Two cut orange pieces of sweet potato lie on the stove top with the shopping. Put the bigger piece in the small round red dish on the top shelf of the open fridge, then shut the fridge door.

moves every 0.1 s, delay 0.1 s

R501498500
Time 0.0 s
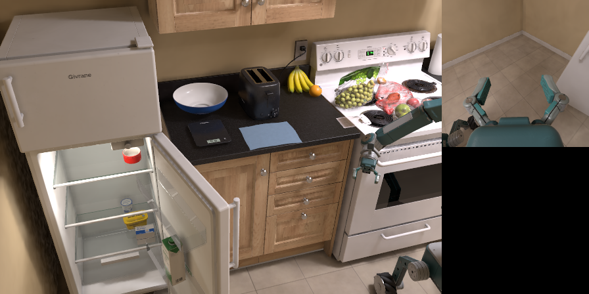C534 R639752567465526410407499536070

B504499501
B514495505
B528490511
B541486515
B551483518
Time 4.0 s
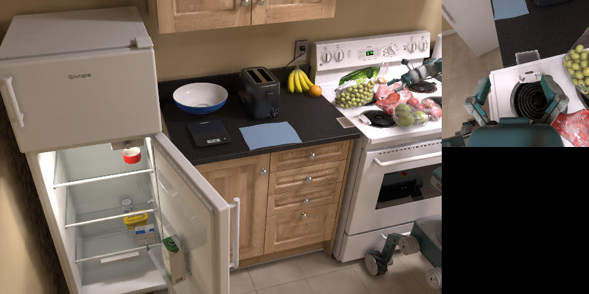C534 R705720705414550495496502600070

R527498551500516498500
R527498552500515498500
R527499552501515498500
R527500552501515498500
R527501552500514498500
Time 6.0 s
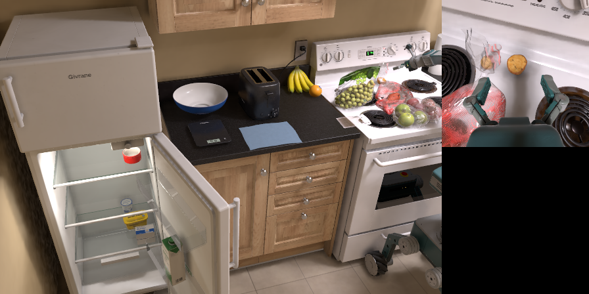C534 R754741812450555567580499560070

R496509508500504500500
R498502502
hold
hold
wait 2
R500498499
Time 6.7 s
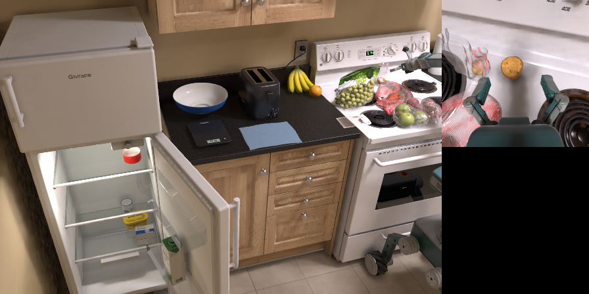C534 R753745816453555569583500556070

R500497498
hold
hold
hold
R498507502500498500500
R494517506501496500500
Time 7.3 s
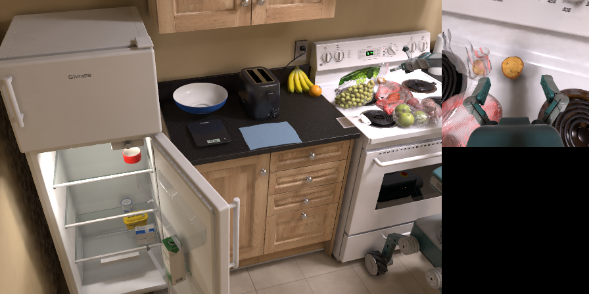C534 R753744815453555569583500556070

R490528510501494501500
R487533512500492501500
R486532514500494500500
R487525513501496500500
R489517511
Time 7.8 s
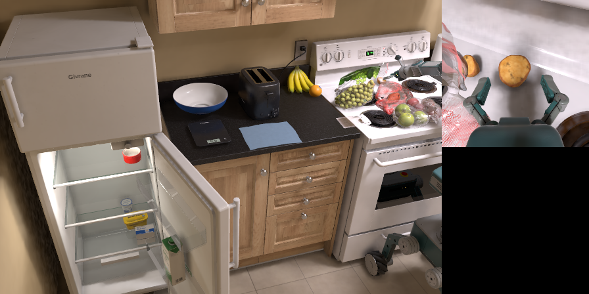C534 R746760822446555564576500565070

R492512509
R492508508
R493507507
R496503504500500500500
hold
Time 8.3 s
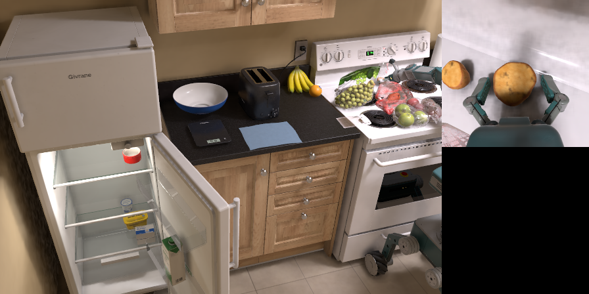C534 R742767827445554563575500566070

R501498499
R501498498500500500460
R501498499500500500460
R501498499500500500460
R501499499500500500460
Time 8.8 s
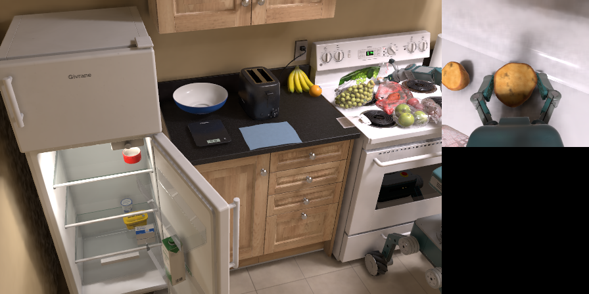C534 R742767828445554563575500566058

R501499499500500501490
R501499499500500501490
R500500499500500500490
hold
hold
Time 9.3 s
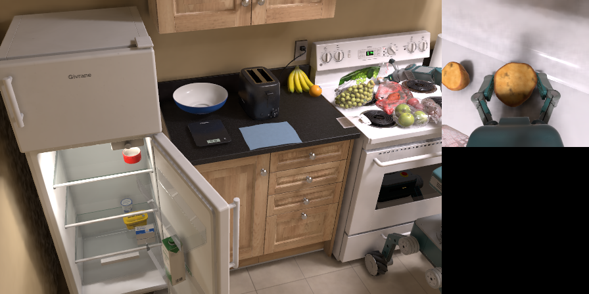C534 R742767827445554563575500566058

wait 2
R504492497
R507483495
R511470493
R513464490
R516457486
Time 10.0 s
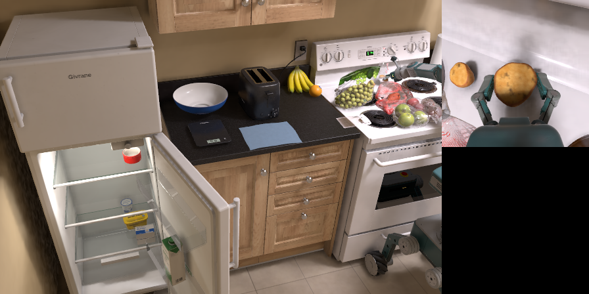C534 R744761826445554563575500566058

R516454481
R513454473
R508459466500501500500
R503465459500502500500
R498471454
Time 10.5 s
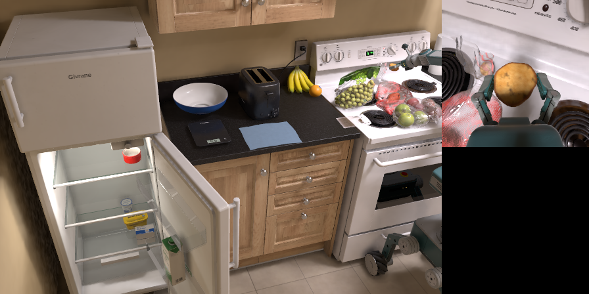C534 R751737812445554564576500565058

R496474452499501500500
R495476451499502499500
R494477451499502499500
R494477451499502500500
R494477451
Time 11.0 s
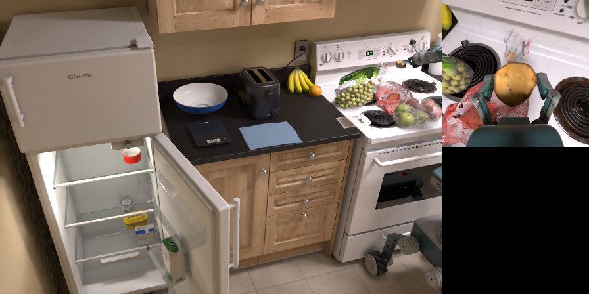C534 R748725789448554566578500562058

R495476451500501500500
R495477451500502500500
R495477451
R495477453499501500500
R495479457499502500500
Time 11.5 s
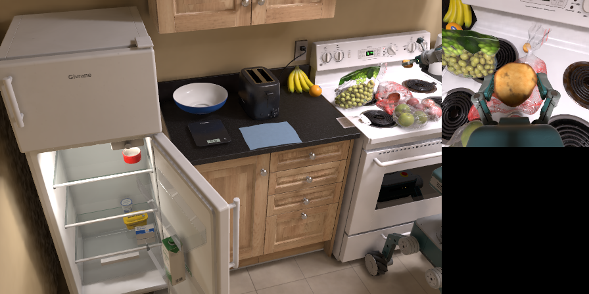C534 R744713763450554568580500560058

R496484467
R498488478
R500493488
hold
hold
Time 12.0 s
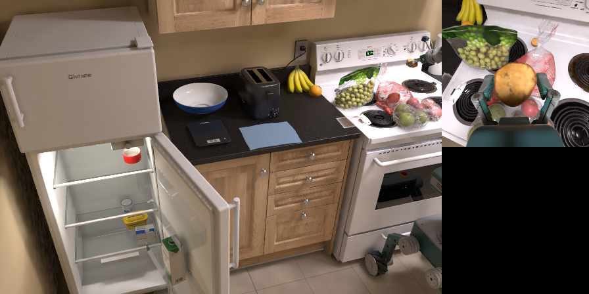C534 R742706747451554568581500558058

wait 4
R502498500
hold
hold
hold
B499502500
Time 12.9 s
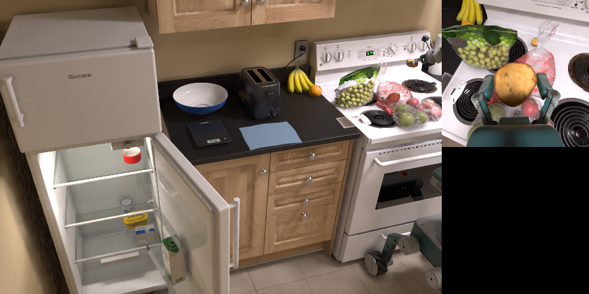C534 R742706748451554568581500558058

B498504500
B496508500
B494512500
B492516500
B490520500
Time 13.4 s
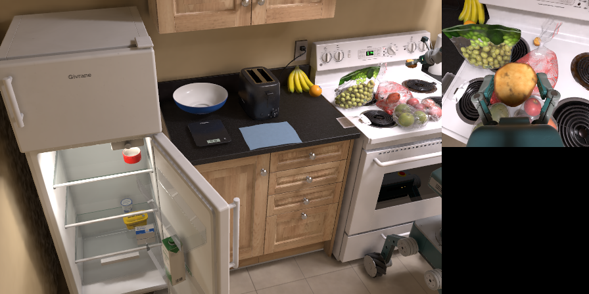C534 R740706745451554568581501558058

B487524500
B485528500
B484531500
B482535500
B480538500
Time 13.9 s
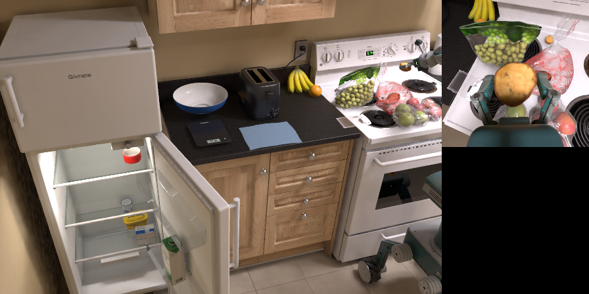C534 R727706734451554568581501558058

B478541500
B477545500
B475548500
B473550500
B472553500
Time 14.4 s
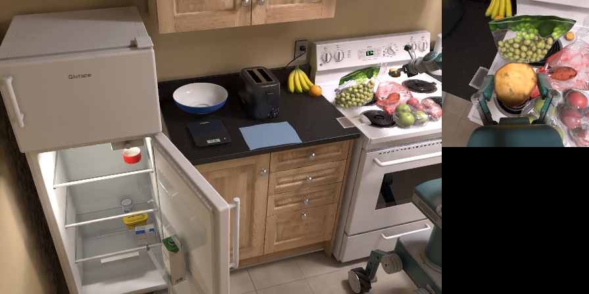C534 R708706715451554568581501558058

B471556501
B470558501
B469560500
B468561500
B467563500
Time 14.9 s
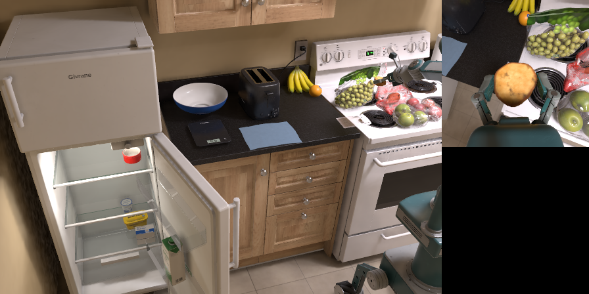C534 R679706689451554568581501558058

B466564500
B465566500
B465567500
B465567500
B465567500
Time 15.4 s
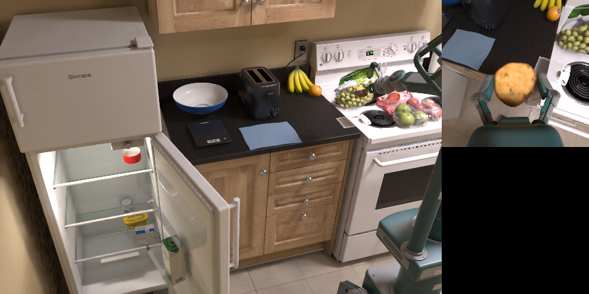C534 R653706664451554568581501558058

B465567500
B465567500
B465567500
B465567501
B466565501
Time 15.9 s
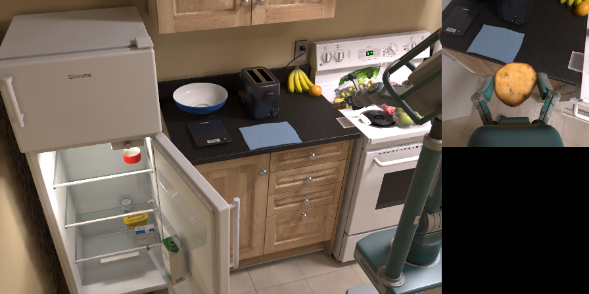C534 R623706636451554568581500558058

B467564500
B467563500
B468561500
B469559500
B470557500
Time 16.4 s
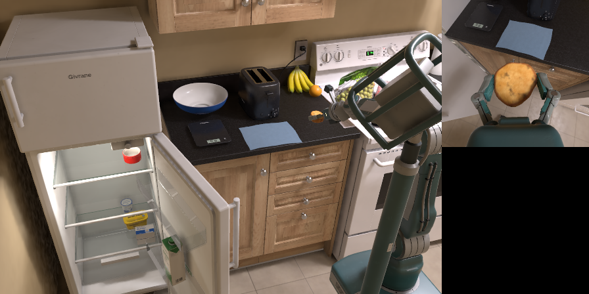C534 R594706609451554568581500559058

B471555500
B472553500
B474550500
B476547500
B477544500
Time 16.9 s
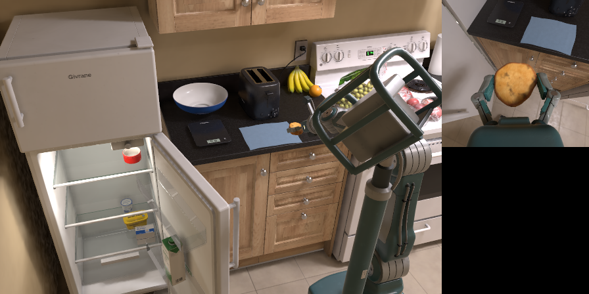C534 R568706585451554568581500559058

B478541500
B480538500
B483534500
B485530500
B486526500
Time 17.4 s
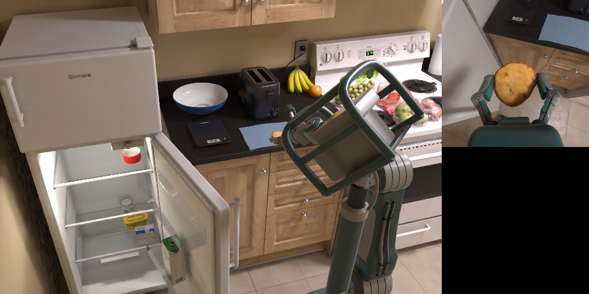C534 R553706571451554568581500559058

B488523500
B490519500
B492515500
B494511501
B496507501
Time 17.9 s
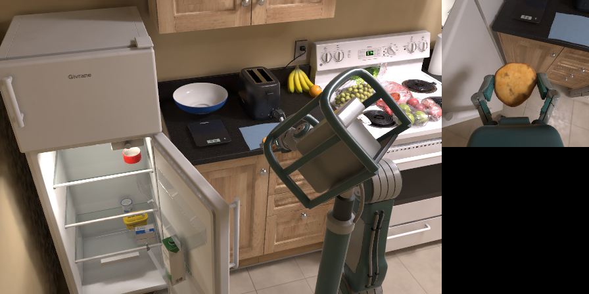C534 R544706563451554568581500559058

B498504500
B500504500
B501508500
B501515500
B501522500
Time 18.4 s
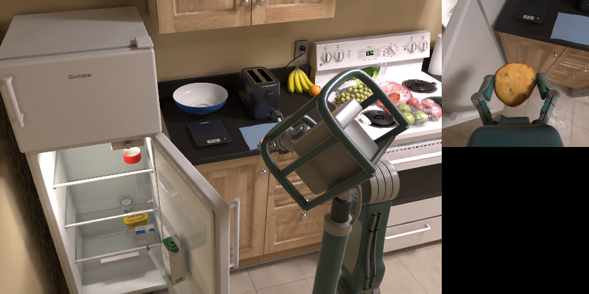C534 R542706562450554568581501559058

B501529500
B502534501
B502539501
B502545501
B502550501
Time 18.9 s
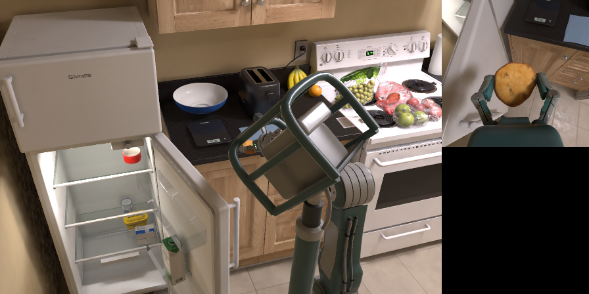C534 R522706557450554568581501559058

B503554501
B503558501
B503562501
B503566501
B504569501
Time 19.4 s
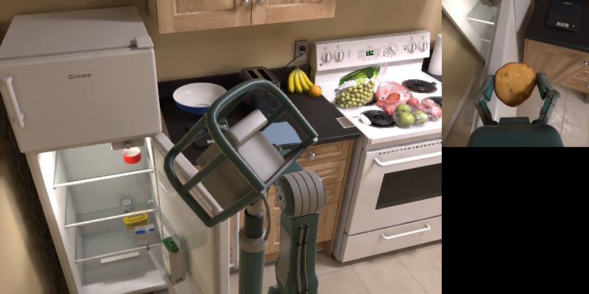C534 R494706550450554567581501559058

B504571501
B503572501
B503573502
B504573502
B504573501
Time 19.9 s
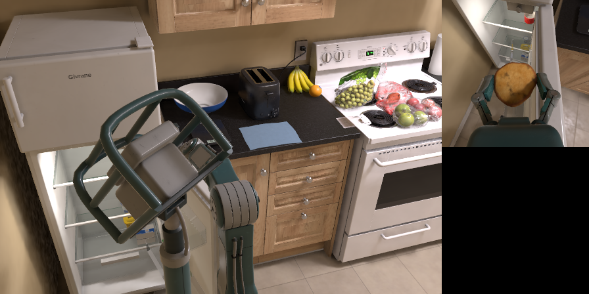C534 R455706541450554567580501560058

B503573501
B503571501
B504569501
B504567501
B503564502
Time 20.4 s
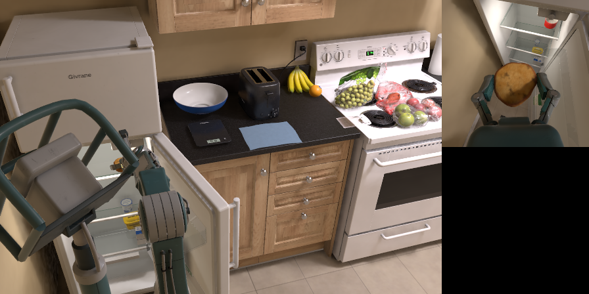C534 R413706531450554567580500560058

B502560501
B503556501
B503552501
B502547501
B502542501
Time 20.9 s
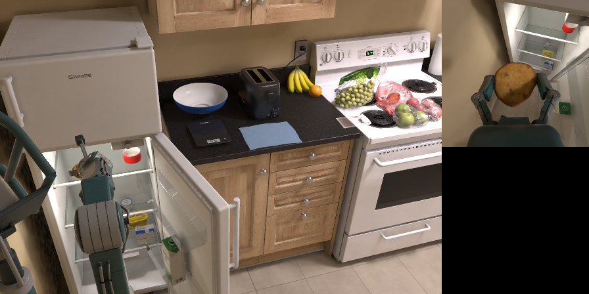C534 R383706523449554567580500560058

B502536501
B502530500
B501524500
B501518500
B500511500
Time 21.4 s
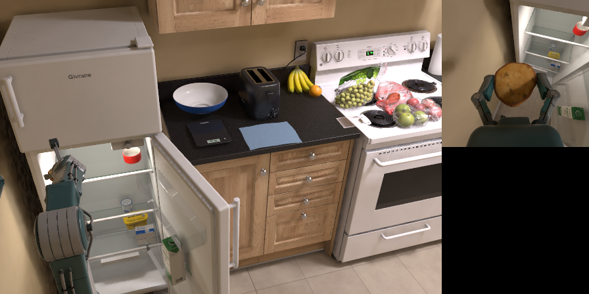C534 R369706520449554567580500560058

hold
hold
hold
hold
hold
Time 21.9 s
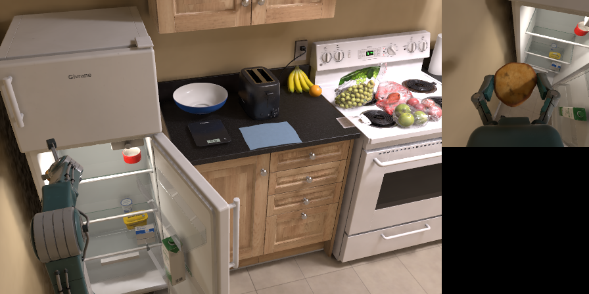C534 R368706519449554567580501560058

R501503500500503500500
R503509501501507501500
R505516501502512502500
R507520501503516502500
R508523502505518502500
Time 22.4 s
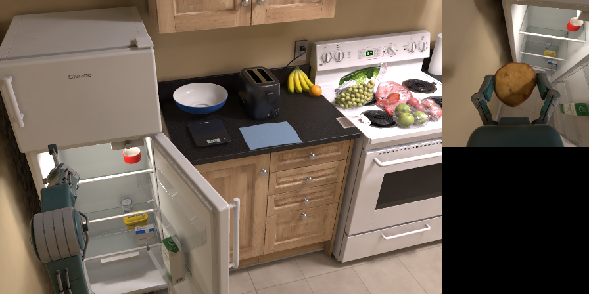C534 R369712520457552574587501550058

R509524502506518502500
R510525502506518502500
R509526502507517502500
R509527503508517501500
R509527503510517501500
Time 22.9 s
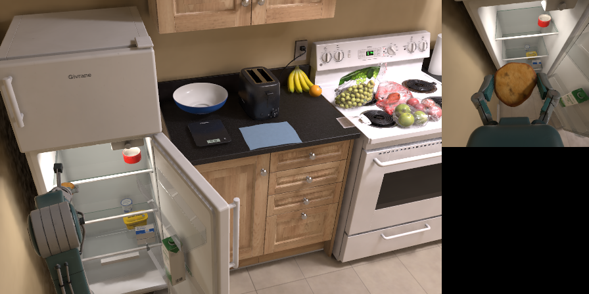C534 R373726522482541589598500519058

R509527503511516500500
R509526502512515500500
R509526502513514500500
R509526502514513499500
R508525503515512498500
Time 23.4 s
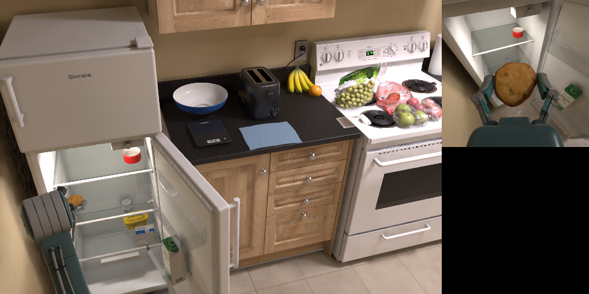C534 R377741523508521597600499491058

R508523502515510498500
R506517501512507499500
R505510500508504499500
R503504500504502500500
hold
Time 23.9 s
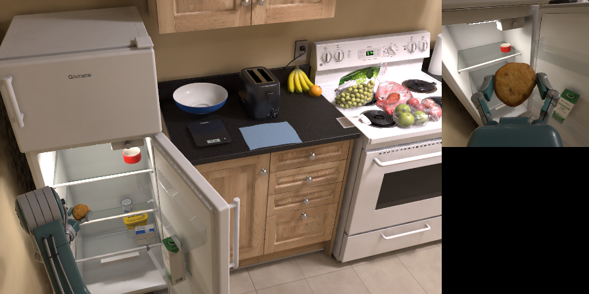C534 R380751524522501598598500478058

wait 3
R502498499
R503498499
R503499500
R502499500
hold
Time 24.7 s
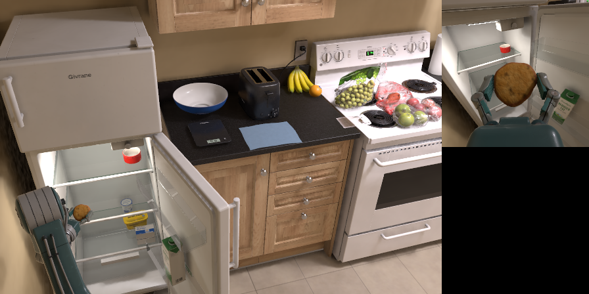C534 R380751524522500598598500478058

hold
B503500500
B512500500
B525502499
B537503498
B548505498
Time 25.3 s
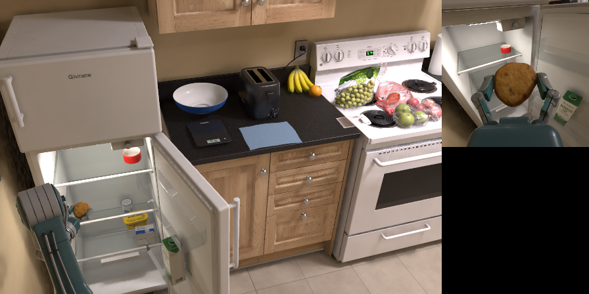C534 R379751529522500598598500478058

B556505498
B561505498
B563506498
B563506498
B560505498
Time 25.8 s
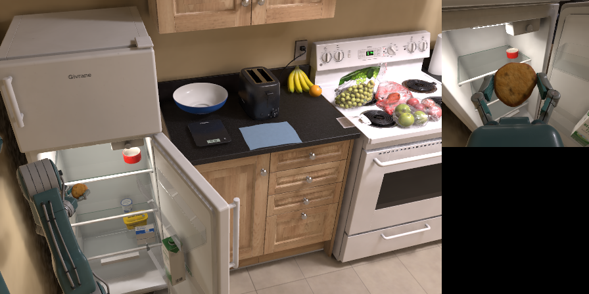C534 R367751560523500597597500477058

B554504498
B545504498
B535503499
B523502499
B510501499
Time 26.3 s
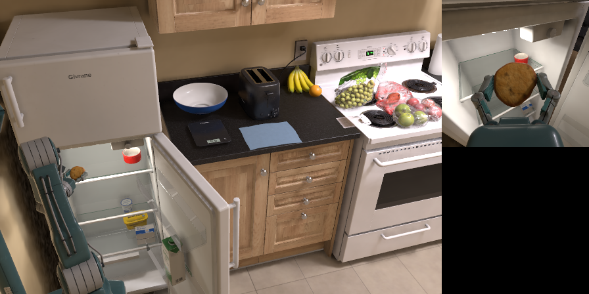C534 R359751584524500597597500476058

hold
hold
R501507506499500500500 B501500500
R500518513498500501500
R500529521497499501500
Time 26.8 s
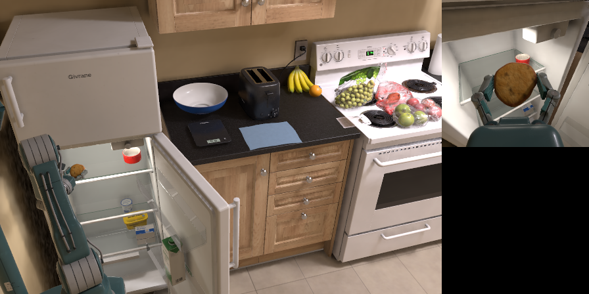C534 R359752586524501597597500476058

R499535526496499501500
R500538531496499501500
R500536535495499501500
R500530541495500501500
R499523546495501501500
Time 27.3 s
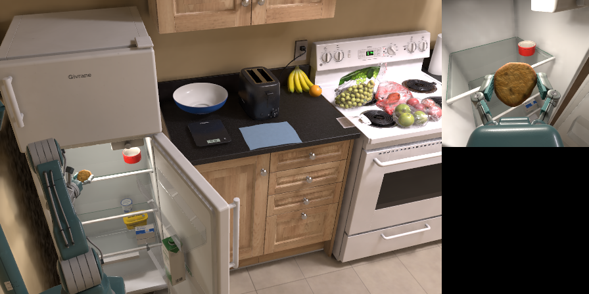C534 R358773604523509597597500477058

R500516549495501502500
R500510551495500502500
R500504552496501501500
R500501553496501501500
R502500552496501501500
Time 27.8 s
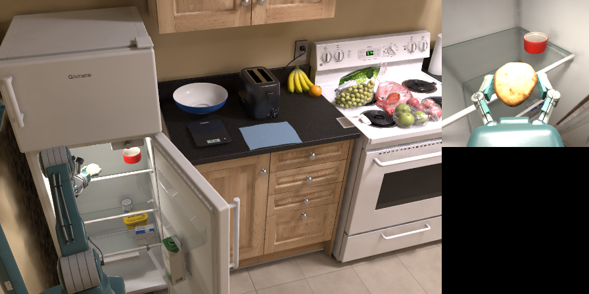C534 R359781629525517595597500475058

R505500552496502502500
R510499550496503502500
R514498546496503501500
R515498537497502501500
R515497528498502501500
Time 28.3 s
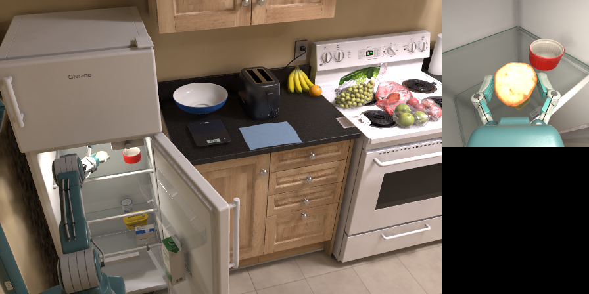C534 R364782659530525592595500469058

R513497522499502501500
R511496517499502501500
R506497509
hold
hold
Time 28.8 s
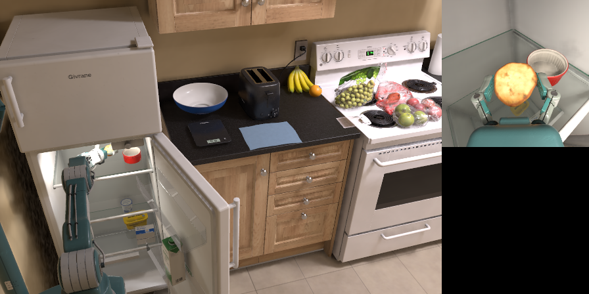C534 R369782668532528590594500466058

hold
hold
hold
R500497499
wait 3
R510498505502500499500
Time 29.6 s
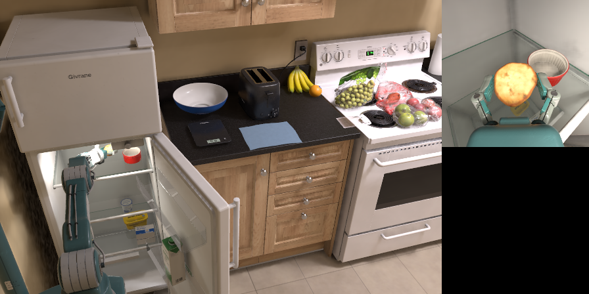C534 R369782668532528590594500466058

R521498511505499498500
R530499516506498498500
R533498517506497498500
R535497516
R533498514503498499500
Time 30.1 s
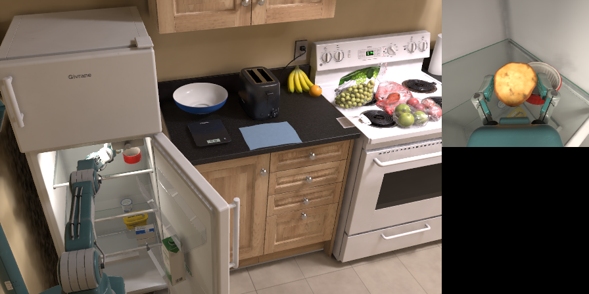C534 R380782674531520593595500468058

R525501510501498500500
R516505506499499501500
R508508502496499501500
R504511499494500501500
R501511499494500502500
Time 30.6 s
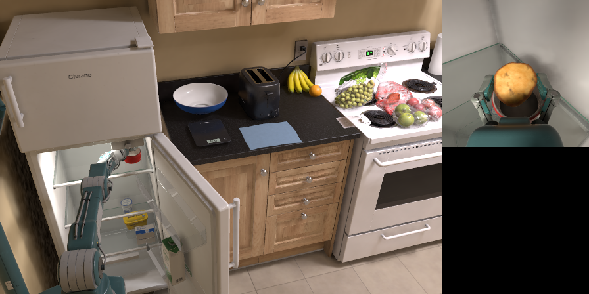C534 R391784679529521593596500471058

R499511498494500502500
R499506498
hold
hold
hold
